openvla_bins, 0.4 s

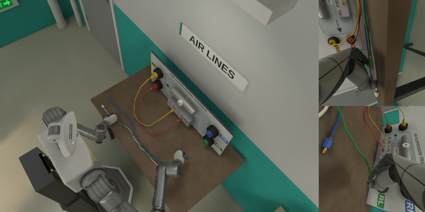R 178 346 1667, 65 26 72, -25 -82 52, 1, tips 17 39 135, 17 63 137, 7 49 67, -11 47 60. L -373 63 1918, -36 -40 84, -91 35 -22, 25, tips 14 -22 134, 16 -79 135, 7 -47 80, -11 -43 71. Base. Camera 2493, 1 -50 -87

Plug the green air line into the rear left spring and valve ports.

128 128 128 128 128 128 0 128 128 128 128 128 128 128 128 128 128 128 128 136 121 118 128 130 132 61 128 128 128 128 128 128 128 128 128 128 128 128 128 128 128
